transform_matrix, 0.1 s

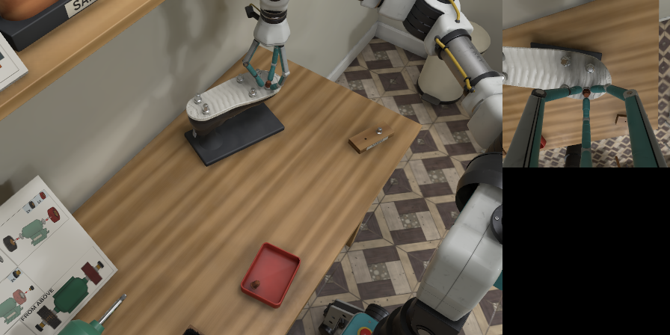R 632 -215 184, -1 0 -100, -65 -76 0, 20, tips 0 -16 199, 15 8 199, -14 8 199. Base. Camera 113 537 1071, 35 -47 -81, -78 -63 3
matrix: 0.759 -0.651 -0.006 0.632 -0.651 -0.759 0.002 -0.215 -0.006 0.002 -1.000 0.184; gripper: 0.020; thumb: 0.000 -0.016 0.199; index: 0.015 0.008 0.199; middle: -0.014 0.008 0.199
base: 0.000 0.000 0.000

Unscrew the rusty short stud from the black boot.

matrix: 0.264 -0.964 -0.007 0.632 -0.964 -0.264 -0.002 -0.215 0.000 0.008 -1.000 0.184; gripper: 0.021; thumb: 0.000 -0.017 0.199
